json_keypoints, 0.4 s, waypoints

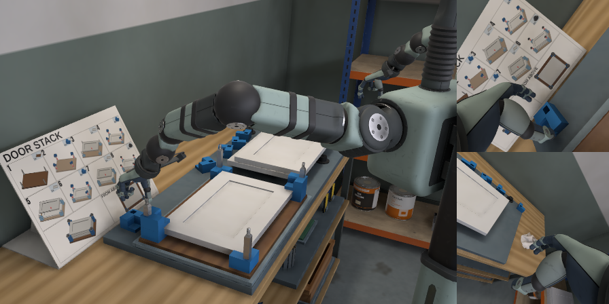R 515 -375 222, 1 0 -100, 99 11 1, 62, tips 12 2 105, 20 77 105, 5 77 105, -8 34 55. L 477 568 94, 0 0 -100, -90 -43 0, 65, tips 12 -1 105, 20 -78 105, 5 -79 105, -8 -34 55. Base. Camera -533 990 716, 75 -53 -41, -57 -82 3
{"right": {"points": [513.6, -375.8, 341.7, 473.8, -379.8, 221.4, 555.5, -371.1, 222.1], "thumb": [12.4, 1.9, 104.5], "index": [20.3, 76.6, 105.1], "middle": [5.5, 76.7, 105.2], "ring": [-8.5, 33.9, 55.1]}, "left": {"points": [477.2, 567.7, 214.2, 438.5, 549.4, 94.2, 515.5, 586.0, 94.1], "thumb": [12.3, -0.5, 104.6], "index": [19.6, -78.4, 105.3], "middle": [5.2, -78.5, 105.4], "ring": [-8.3, -33.9, 55.5]}, "base": [0.0, 0.0, 0.000]}

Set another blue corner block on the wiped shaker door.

{"right": {"points": [513.4, -375.9, 341.8, 473.7, -379.7, 221.5, 555.2, -371.0, 222.2], "thumb": [12.3, 2.2, 104.5], "index": [20.3, 76.8, 105.1], "middle": [5.4, 77.2, 105.2], "ring": [-8.5, 33.8, 55.0]}, "left": {"points": [476.9, 568.0, 189.2, 438.4, 549.9, 69.2, 515.5, 585.4, 69.1], "thumb": [12.4, -1.0, 104.6], "middle": [5.1, -78.3, 105.4], "ring": [-8.3, -34.1, 55.2]}, "base": [0.1, 0.1, -0.001]}
